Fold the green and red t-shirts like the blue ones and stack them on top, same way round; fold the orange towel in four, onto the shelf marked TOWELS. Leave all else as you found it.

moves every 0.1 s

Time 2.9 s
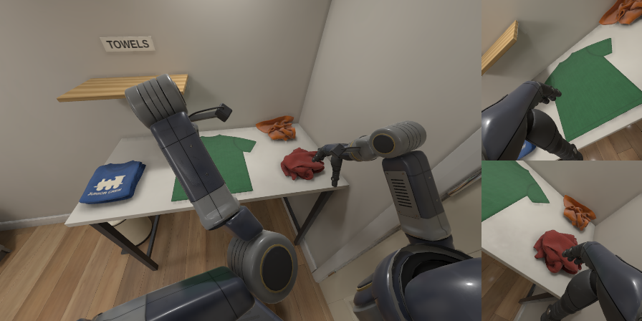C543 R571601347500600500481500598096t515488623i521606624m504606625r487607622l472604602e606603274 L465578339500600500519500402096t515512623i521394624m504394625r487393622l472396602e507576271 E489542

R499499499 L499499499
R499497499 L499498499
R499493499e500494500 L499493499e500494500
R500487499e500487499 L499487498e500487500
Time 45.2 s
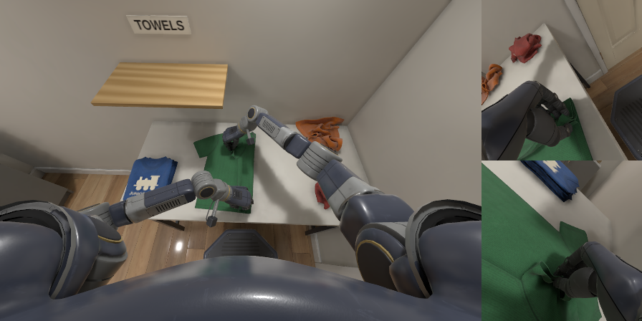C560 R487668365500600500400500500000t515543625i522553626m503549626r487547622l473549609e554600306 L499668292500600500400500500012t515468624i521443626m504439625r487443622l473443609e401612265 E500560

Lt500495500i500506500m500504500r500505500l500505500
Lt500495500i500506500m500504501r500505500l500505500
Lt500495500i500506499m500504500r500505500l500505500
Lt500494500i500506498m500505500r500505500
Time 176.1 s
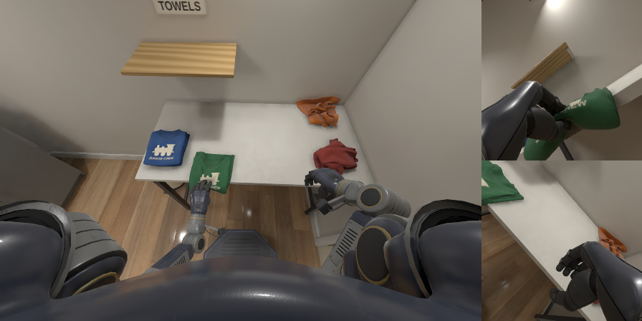C560 R562636300500600500474500597030t515524624i521570626m504569625r487570621l472572609e541626219 L462670316505550586497587450002t515463625i523446627m503446626r487452622l473451610e424619211 E500560

L500487502499500500500
L500481504498500500500
L499476505
L499474506499500500500e495493492
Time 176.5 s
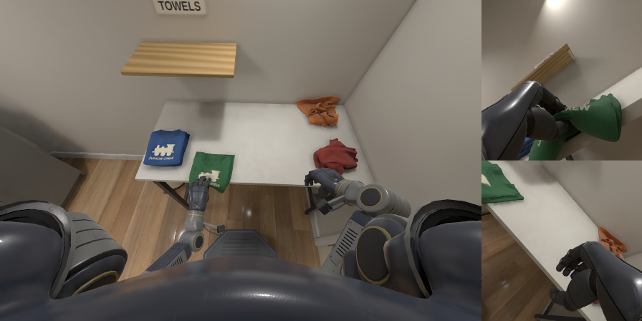C560 R562636300500600500474500597030t515524624i521570626m504569625r487570621l472572609e541626219 L462663318505552585497586448002t515463625i523446627m503446626r487453622l473451610e423617207 E500560

L499474508498500500500
L500473509
L499473510499499500500
L499473512498499500500
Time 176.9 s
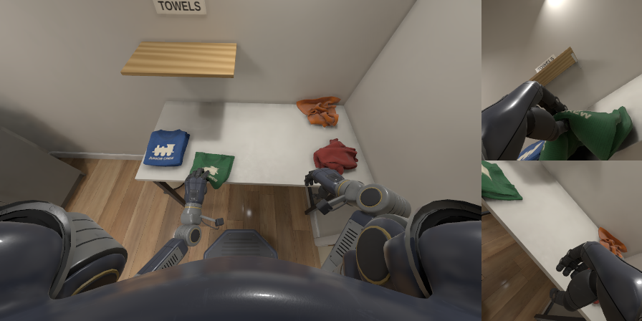C560 R562636299500600500474500597030t515524624i521570626m504569625r487570621l472572609e541626219 L462652322505554584497584446002t515463625i523446627m503446626r487453622l473451610e423614204 E500560

L499474514
L498474515499500500500
L497475515498500500500
L497476516
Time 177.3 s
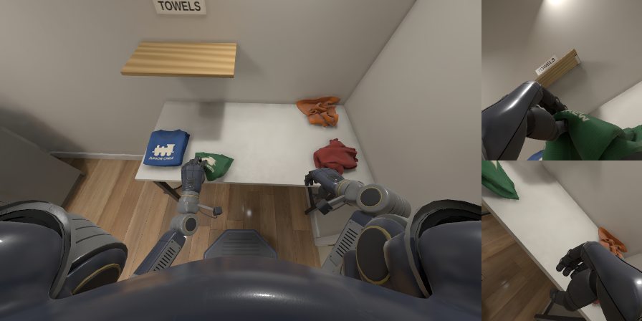C560 R562636299500600500474500597030t515524624i521570626m504569625r487570621l472572609e541626219 L461641329504557582497582443002t515463625i523446627m503446626r487453622l473451610e427615202 E500560

L497477516499499500500
L496479516498499500500
L496481516
L495484515499500500500
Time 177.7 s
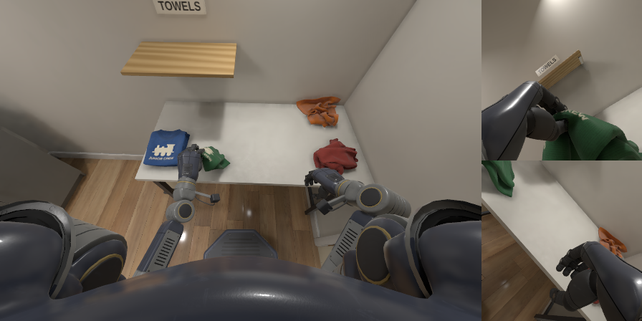C560 R562636299500600500474500597030t515524624i521570626m504569625r487570621l472572609e541626219 L459632336504559581498581441002t515463625i523446627m503446625r487453622l473451610e436619204 E500560

L492486515499499500500
L490486515499499500500
L488486515499499500500
L485486515498500500500
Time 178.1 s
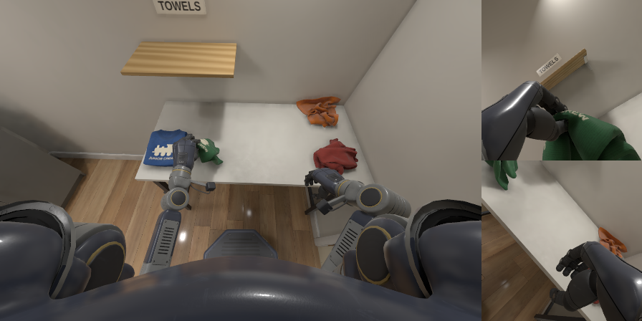C560 R562636299500600500474500597030t515524624i521570626m504569625r487570621l472572609e541626219 L455626343503560580498580440002t515463625i523446627m503446625r487453622l473451610e446622209 E500560

L482487516e526509521
L480488516499499500500e519509523
L478489515499499500500
L476490515498499500500
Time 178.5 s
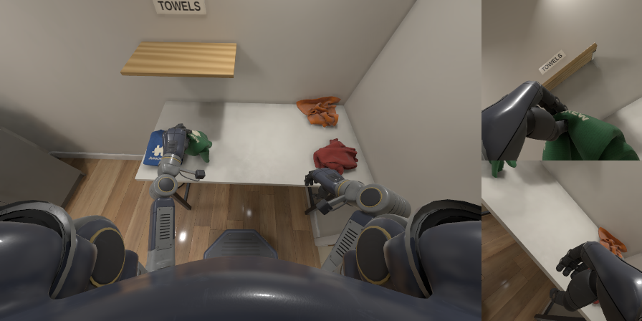C560 R562636299500600500474500597030t515524624i521570626m504569625r487570621l472572609e541625219 L446621350502562578498579438002t515463625i523446627m503446625r487453622l473451610e454626219 E500560

L474492515
L474493515499499500500
L476494514499499500500
L478495512t505465483
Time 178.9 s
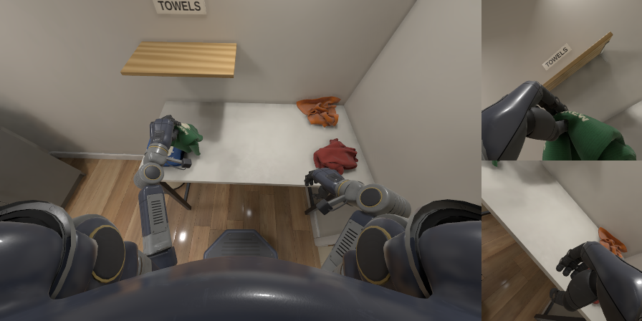C560 R562636299500600500474500597030t515524624i521570626m504569625r487570621l472572609e541625219 L435618357501564577499577436002t514463625i523446627m503446625r487453622l473451610e452630230 E500560

L484497508
L490498504499499500500
hold
hold
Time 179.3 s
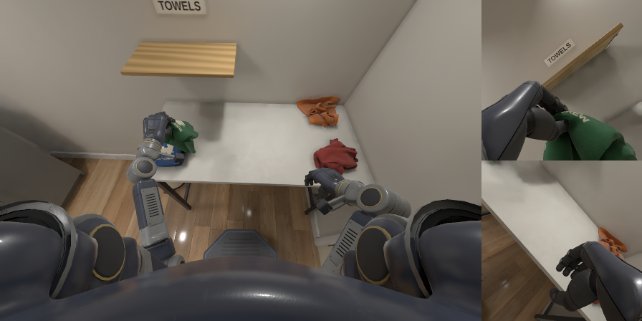C560 R562636299500600500474500597030t515524624i521570626m504569625r487570621l472572609e541625219 L430617359501565576500576435002t515463625i523446627m503446625r487453622l473451610e451631235 E500560

hold
hold
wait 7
L503499500
L508499502
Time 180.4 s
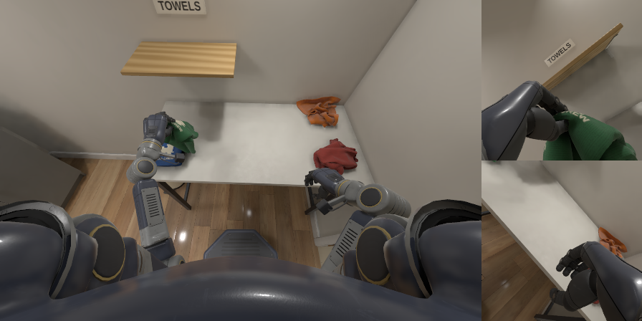C560 R562636299500600500474500597030t515524624i521570626m504569625r487570621l472572609e541625219 L431617359501565576500576435002t515463625i523446627m503446625r487453622l473451610e451631235 E500560

L516500505501501501500
L523500507
L527500507501501500500
L529500507
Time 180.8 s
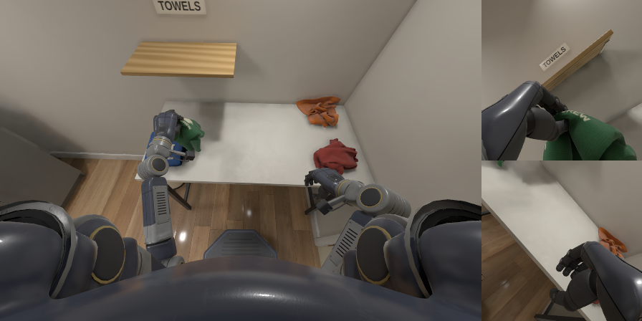C560 R562636299500600500474500597030t515524624i521570626m504569625r487570621l472572609e541625219 L438618362501564577499577436002t515463625i523446627m503446625r487453622l473451610e449631235 E500560

L529501506
L527501505501501500500
L524501504
L521501503501501499500
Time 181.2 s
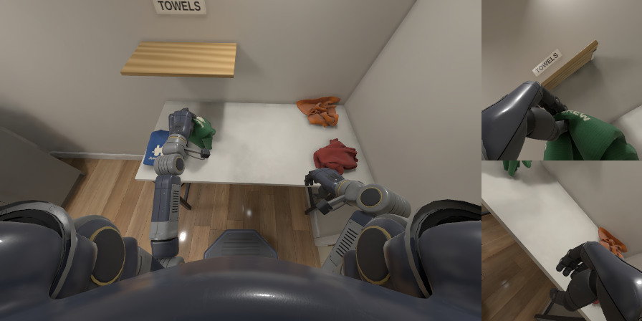C560 R562636299500600500474500597030t515524624i521570626m504569625r487570621l472572609e541625219 L451618365502563578498578437002t515463625i523446627m503446625r487453622l473451610e448631236 E500560

L518502501
L515503500501501500500
L512504499502501500500
L510506499
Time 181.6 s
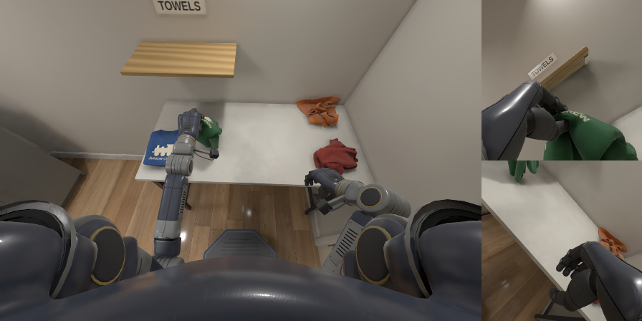C560 R562636299500600500474500597030t515524624i521570626m504569625r487570621l472572609e541625219 L458620366503562579497579439002t515463625i523446627m503446625r487453622l473451610e447631236 E500560

L508512497501501500500
L506519494502501500500
L505525491
L505527490502500500500
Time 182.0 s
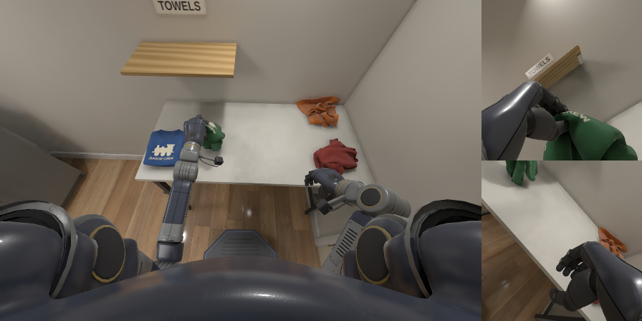C560 R562636299500600500474500597030t515524624i521570626m504569625r487570621l472572609e541625219 L461628364504560580497580440002t515463625i523446627m503446625r487453622l473451610e450630232 E500560

L504525490503501500500
L502522489
L501518487502500500500
L499514485
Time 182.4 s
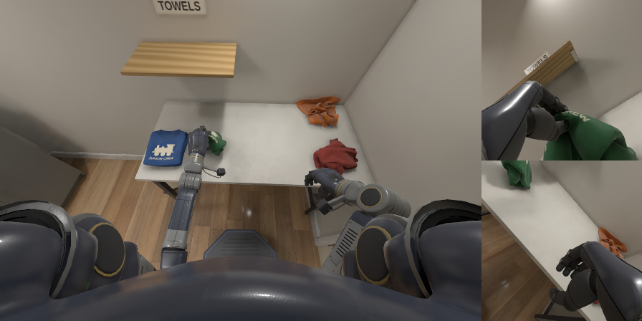C560 R562636299500600500474500597030t515524624i521570626m504569625r487570621l472572609e541625219 L463637360505557582496582443002t515463625i523446627m503446625r487453622l473451610e453629226 E500560

L499512481501500500500
L500511479
L499510477501500499500
L499510475502500499500
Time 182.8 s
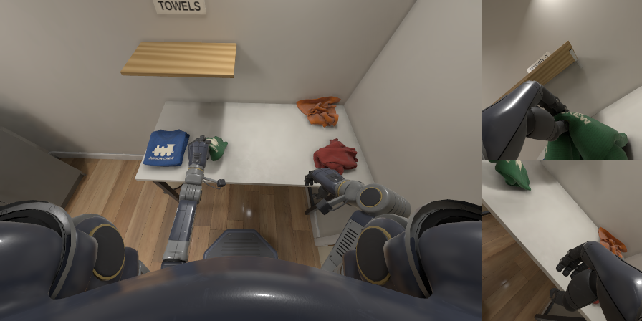C560 R562636299500600500474500597030t515524624i521570626m504569625r487570621l472572609e541626219 L462642353505556583496583444002t515463625i523446627m503446625r487453622l473451610e456626219 E500560

L499509474e510490480
L500509474501500500500
L499509475501500500500
L500510476501500500500
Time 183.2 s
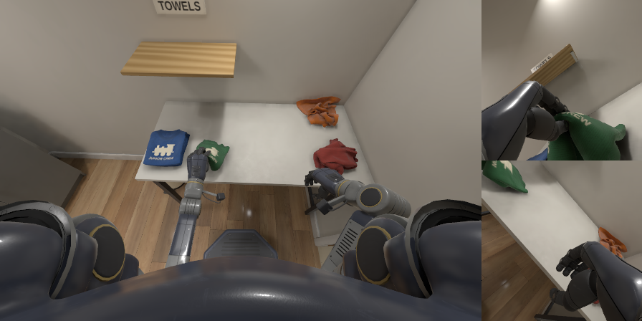C560 R562636299500600500474500597030t515524624i521570626m504569625r487570621l472572609e541626219 L462646342505554584497584446002t515463625i523446627m503446626r487453622l473451610e459621210 E500560

L500510476502500500500
L499510475
L499510475501500500500
L500509475501500500500
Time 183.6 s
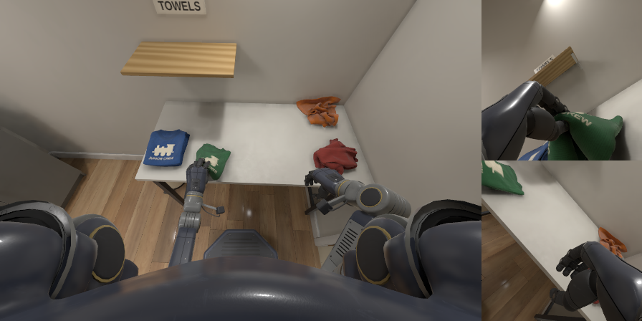C560 R562636299500600500474500597030t515524624i521570626m504569625r487570621l472572609e541626219 L462651330505552585497585448002t515463625i523446627m503446626r487453622l473451610e462617203 E500560

L500509476501500500500
L499510479502500500500
L499513483
L499515486
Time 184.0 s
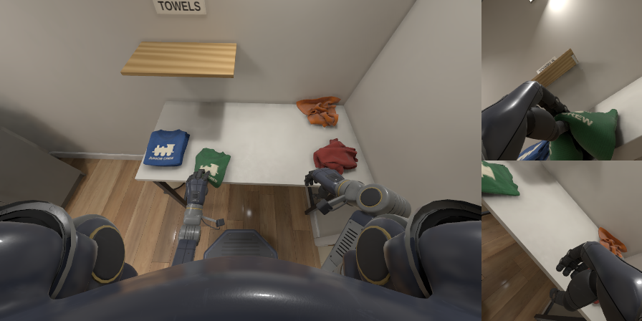C560 R562636300500600500474500597030t515524624i521570626m504569625r487570621l472572609e541626219 L462655322505550586497586450002t515463625i523446627m503446626r487453622l473451610e463614200 E500560

L500518488
L500520490
L499521493
L499520495
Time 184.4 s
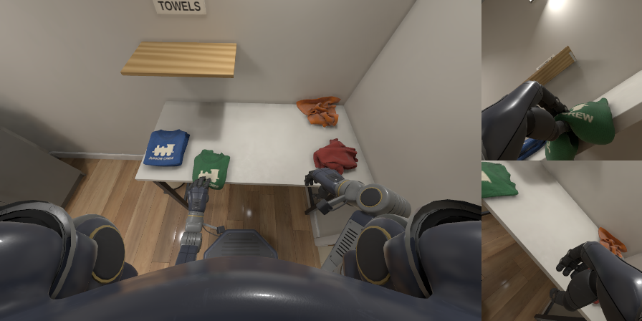C560 R562636300500600500474500597030t515524624i521570626m504569625r487570621l472572609e541626219 L462664317505550586497587450002t515463625i523446627m503446626r487453622l473451610e463615201 E500560

L500515497
L500509499
hold
hold
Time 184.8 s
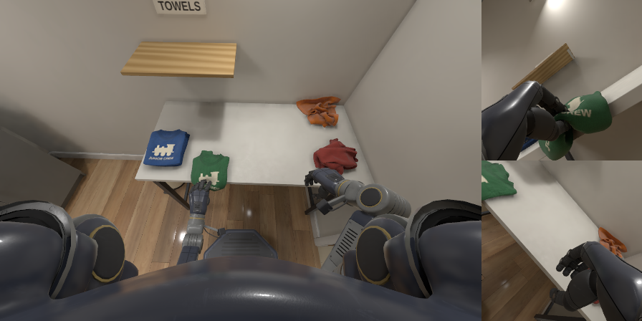C560 R562636300500600500474500597030t515524624i521570626m504569625r487570621l472572609e541626219 L462669316505550586497586450002t515463625i523446627m503446626r487453622l473451610e463616203 E500560

hold
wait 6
Lt504466484i496521491m502509496r500499500l499500500
L500501500t502482493i498507497m501498499r499490501l497490502
Lt501511500i499483501m501482501r498473502l498478503
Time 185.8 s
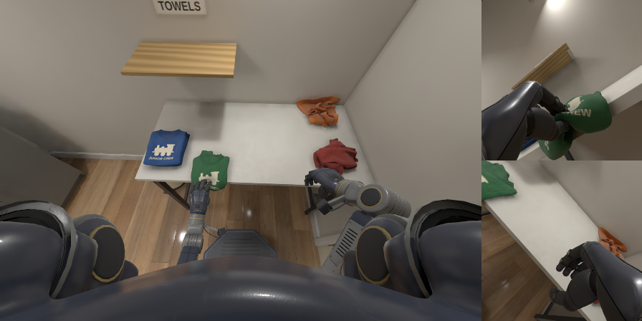C560 R562636300500600500474500597030t515524624i521570626m504569625r487570621l472572609e541626219 L462669316505550586497586450003t515463625i523446627m504445626r487450622l472449610e463616203 E500560

Lt500529499i499469499m500471500r499467501l499466501
Lt500535499i499472498m500474499r500471499l502471498
Lt500525499i499479497m500483499r502484498
Lt500510499i499492498m500492499r502492498l502493498
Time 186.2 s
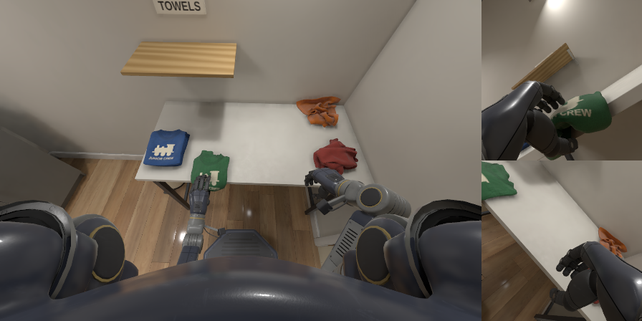C560 R562636300500600500474500597030t515524624i521570626m504569625r487570621l472572609e541626219 L462669316505550586497586450065t515494624i521414625m504415625r487415622l472416611e463616203 E500560

Lt500501500i499497500m500497500l501494498
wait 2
Ll499497499
L499501499
L499502499
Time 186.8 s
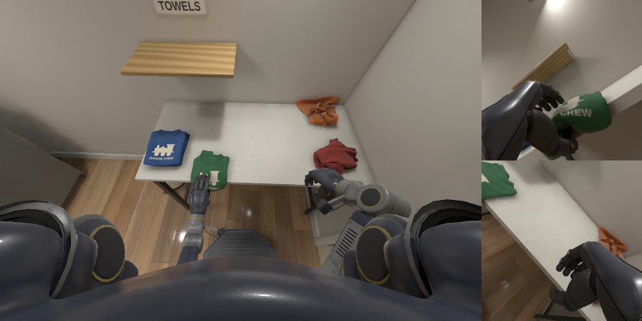C560 R562636300500600500474500597030t515524624i521570626m504569625r487570621l472572609e541626219 L462669316505550586497586450066t515494624i521413625m504413625r488412622l473413610e462616203 E500560

L500502499
L500503500
L500503500
L500502499
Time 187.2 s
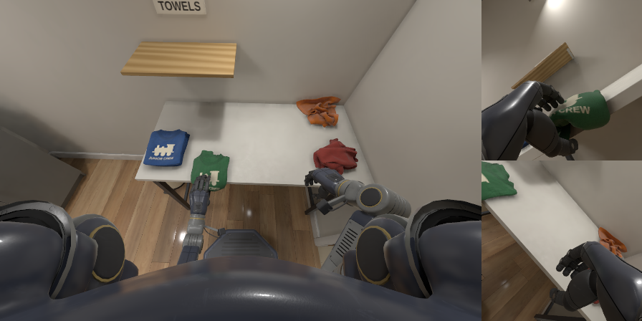C560 R562636300500600500474500597030t515524624i521570626m504569625r487570621l472572609e541626219 L462670316505550586497586450066t515494624i521413625m504413625r488412622l473413610e462617203 E500560

L500502499
L500502499
L500502499
L500502499
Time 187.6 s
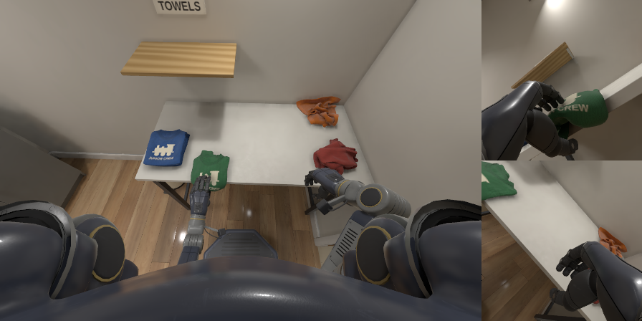C560 R562636300500600500474500597030t515524624i521570626m504569625r487570621l472572609e541626219 L462671316505550586497586450066t515494624i521413625m504413625r488412622l473413610e462617204 E500560

L499502499
L499502499
hold
L500501499
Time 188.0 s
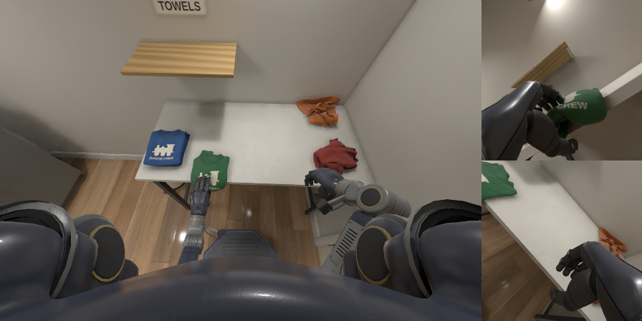C560 R562636300500600500474500597030t515524624i521570626m504569625r487570621l472572609e541626219 L462672315505550586497586450066t515494624i521413625m504413625r488412622l473413610e462617204 E500560

L500501497
L500500494
L499499487
L499499482
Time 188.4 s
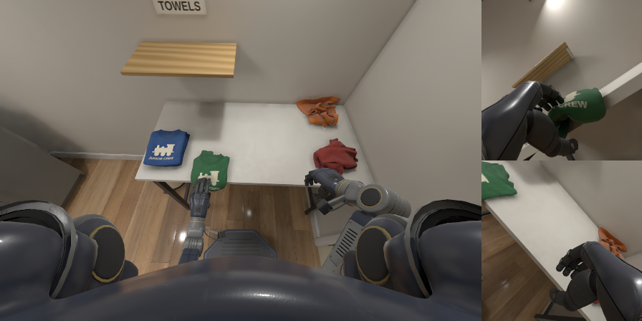C560 R562636299500600500474500597030t515524624i521570626m504569625r487570621l472572609e541626219 L462672312505551586497586450066t515494624i521413625m504413625r488412622l473413610e462616202 E500560

L499499478e505491490
L498499476
L498499477
L499499479
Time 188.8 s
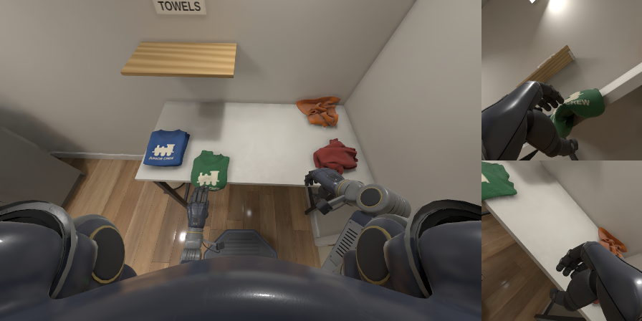C560 R562636300500600500474500597030t515524624i521570626m504569625r487570621l472572609e541626219 L461672304505550586497586450066t515494624i521413625m504413625r488412622l473413610e464612198 E500560

L499498484
L498498489
L497496495496501500500
L496494500492503500500
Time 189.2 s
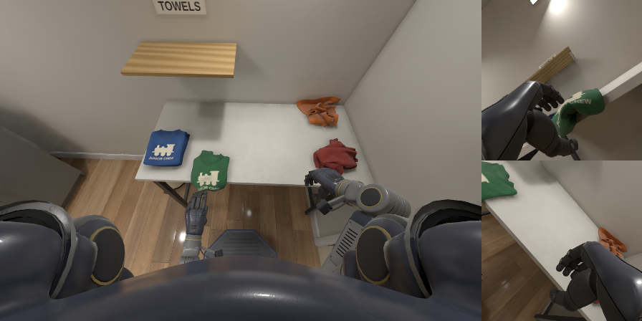C560 R562636300500600500474500597030t515524624i521570626m504569625r487570621l472572609e541625219 L461671298506552585496585448066t515494624i521413625m504413625r488412622l473413610e464609194 E500560

L496491501490504499500
L495489501490503499500
L494486501491503500500
L493484501491503500500
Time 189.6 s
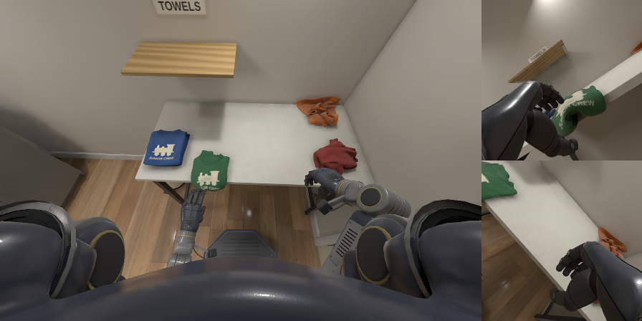C560 R562636300500600500474500597030t515524624i521570626m504569625r487570621l472572609e541626219 L459666298511564576494577436066t515494624i521413625m504413625r488412622l473413610e459603188 E500560

L493483501490503500500
L492481501490503500500
L491479501491503500500
L491479501491503500500
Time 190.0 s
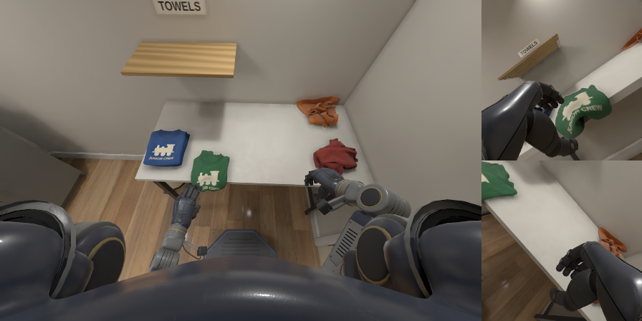C560 R562636300500600500474500597030t515524624i521570626m504569625r487570621l472572609e541626219 L455659298514575565491566426066t515494624i521413625m504413625r488412622l473413610e448597182 E500560

L492480501492503499500
L493483501493503500500
L495488501495502500500
L497492500
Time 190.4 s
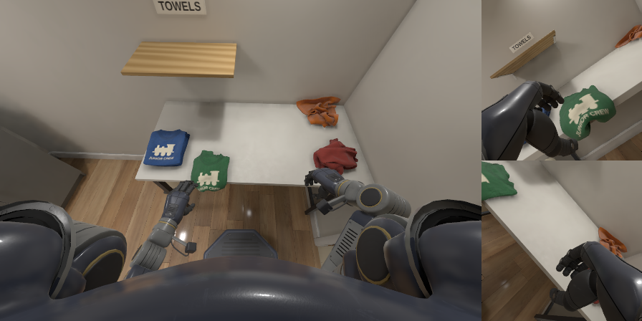C560 R562636300500600500474500597030t515524624i521570626m504569625r487570621l472572609e541626219 L453652298517581556488558419066t515494624i521413625m504413625r488412622l473413610e434592180 E500560

L499496500499500500500
L500499500
hold
hold
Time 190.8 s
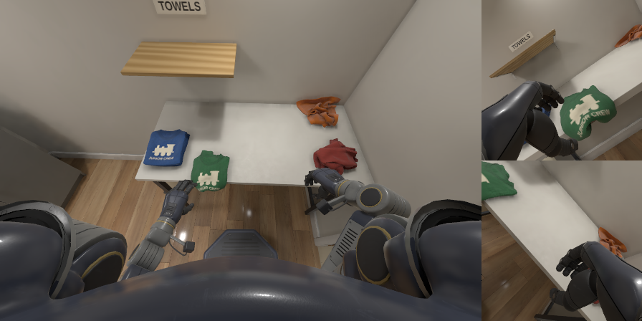C560 R562636300500600500474500597030t515524624i521570626m504569625r487570621l472572609e541626219 L452651298517582555488557419066t515494624i521413625m504413625r488412622l473413610e432591180 E500560

B500501500
B503509500
B507523500
B512537500
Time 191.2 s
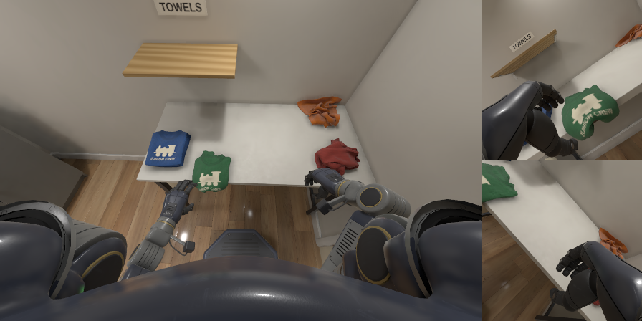C560 R561636300499600500474500597030t515524624i521570626m504569625r487570621l472572609e538626220 L451650298517582555487557419066t515494624i521413625m504413625r488412622l473413610e430592181 E500560

B515547501
B517553501
B517553500
B516548500
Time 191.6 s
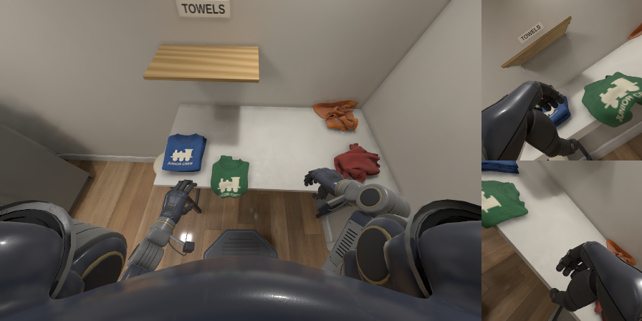C560 R562636299500600500474500597030t515524624i521570626m504569625r487570621l472572609e542625219 L453651298518582555488557419066t515494624i521413625m504413625r488412622l473413610e433591180 E500560

B513538500
B509525500
B504511500
hold
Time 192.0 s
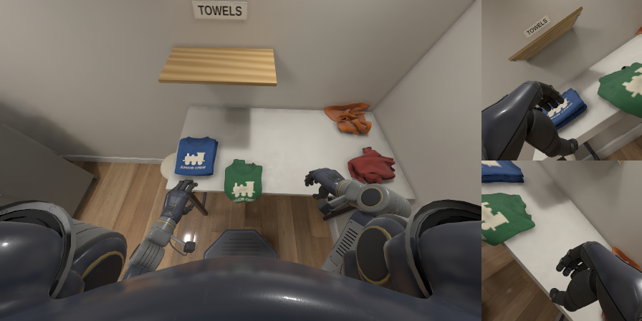C560 R563636299500600500475500597030t515524624i521570626m504569625r487570621l472572609e543626219 L453651298518582555488557419066t515494624i521413625m504413625r488412622l473413610e434591180 E500560

hold
hold
hold
hold
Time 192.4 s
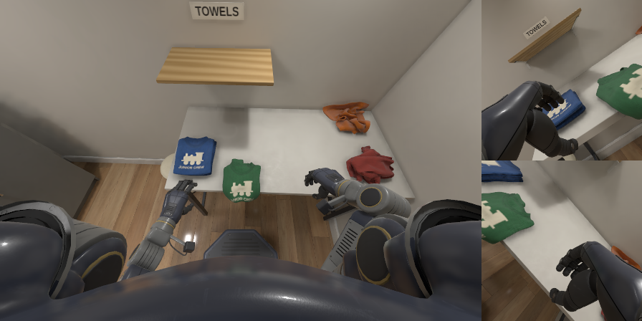C560 R562636300500600500474500597030t515524624i521570626m504569625r487570621l472572609e540626219 L452651298517582555488557419066t515494624i521413625m504413625r488412622l473413610e432591181 E500560

hold
hold
hold
hold
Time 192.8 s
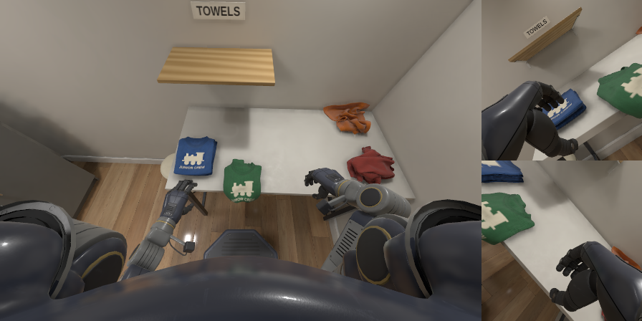C560 R562636300500600500474500597030t515524624i521570626m504569625r487570621l472572609e541626219 L452651298517582555488557419066t515494624i521413625m504413625r488412622l473413610e432591180 E500560

Le494499501
Le488498502
Le485498503
Le486498503
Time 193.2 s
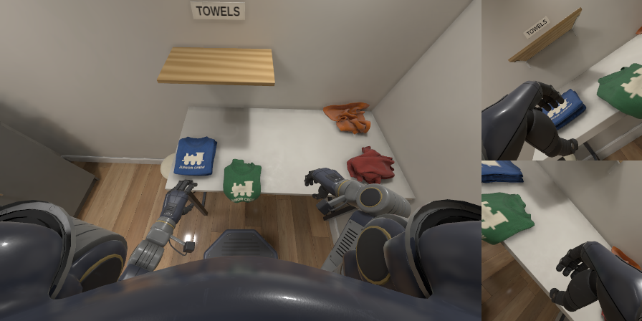C560 R562636300500600500474500597030t515524624i521570626m504569625r487570621l472572609e541625219 L452651298517582555488557419066t515494624i521413625m504413625r488412622l473413610e428591181 E500560

Le487498503
Le488498503
Le488498504
Le488498504
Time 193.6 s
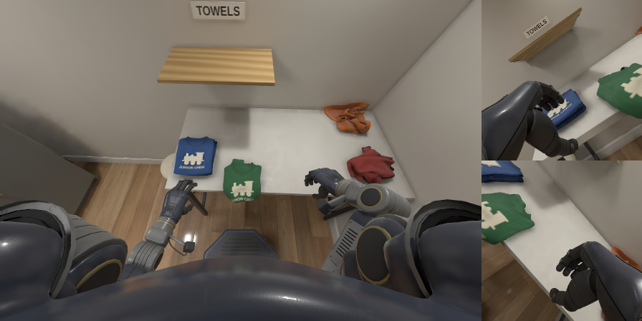C560 R562636300500600500474500597030t515524624i521570626m504569625r487570621l472572609e541626219 L452651298517582555488557419066t515494624i521413625m504413625r488412622l473413610e422590182 E500560

Rt500498500i500502500m500502500r500502500l500503500 Lt500497500i500502500m500503500r500502500l499499499e488498504
R498501502t500495500i500505500m500505500r500505500l500505500 L502500503499500500500t500489500i500511500m500511500r500511500l499507499
R495501506500500501500 L504499507497501500500t500488500i500512500m500512500r500512500l500508499
R489503513499499502500 L507498514494502501500t500499500i500503500m500503500r500506500l500504499
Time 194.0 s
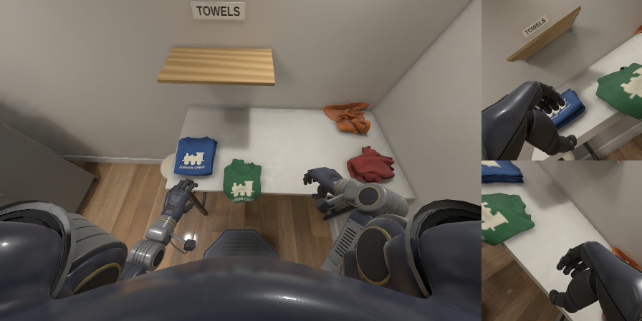C560 R561636300500600500475500597036t515521624i521573626m504572625r487573621l472575609e542626219 L453651299518582554488556418054t515488624i521419626m504419625r488418622l473418611e419591184 E500560

R484505520499498503500 L511497521492503501500t501490499i500504499m500502499r500504500l500503499
R479507527499498504500 L515496528489504501500t500497500i500503500m500503500
R476508530499499504500 L517496532487505501500m500504500l500503500
R474508532499499504500 L518495533487506501500t500495499i500504500e502545544
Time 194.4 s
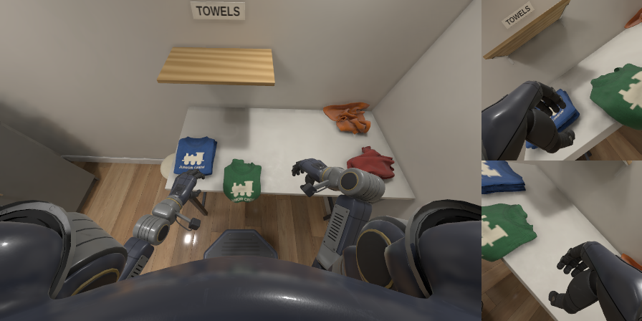C560 R552639311494600498472500596040t515519624i521575626m504574625r487575621l472576609e547629227 L459650310519590539481542411041t515481624i521425625m504425625r488425622l473423609e418604195 E500560

R474508532499498504500 L518496533487505501500t499500500i500501500e510546551
R475508531499498504500 L518496533486505501500t500501500e519544556
R475508530499498505500 L518497533486505502500
R475508531500499505500 L518497532486505502500
